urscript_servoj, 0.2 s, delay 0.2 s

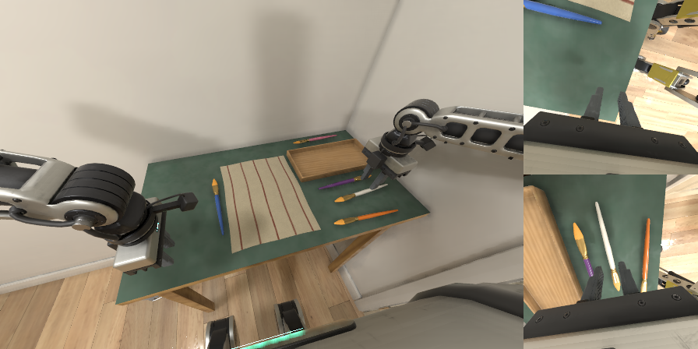R joints 77 80 -90 107 -96 79 -70, 378 -403 69, 0 0 -100, -99 -12 0, 28. L joints 111 42 -127 138 -96 64 6, 280 153 87, 0 0 -100, -100 -6 0, 28. Torso joints 399. Base. Head -12 48. Camera 117 -16 470, 65 -14 -74, -21 -98 0
servoj([1.3395, 1.4021, -1.5638, 1.8590, -1.6697, 1.3710, -1.2296]) # right
rq_move(190) # right
servoj([1.9407, 0.7364, -2.2150, 2.4110, -1.6758, 1.1124, 0.1038]) # left
rq_move(191) # left
set_torso([0.399])
set_base([0.000, 0.000, 0.0000])
set_head([-0.2085, 0.8389])

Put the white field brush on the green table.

servoj([1.2632, 1.3625, -1.5974, 1.7976, -1.7113, 1.2645, -1.2228]) # right
set_base([0.000, 0.000, 0.0003])
